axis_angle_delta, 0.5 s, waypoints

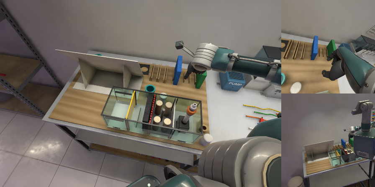R 423 -470 207, 15 10 -98, 40 -92 -4, 23, tips 15 20 124, 15 73 126, 6 43 74, -10 40 66, -21 39 60. Base. Head -28 54. Camera 116 -40 706, 51 -27 -81, -47 -88 0

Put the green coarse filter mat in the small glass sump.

position: 1.0 -7.8 0.4; rotation: -0.03 0.01 -1.00 33.8; gripper: 2.3; thumb: 0.0 0.0 0.0; index: 0.0 0.0 0.0; middle: 0.0 0.0 0.0; ring: 0.0 0.0 0.0; little: 0.0 0.0 0.0
base: 0.0 0.0 0.0
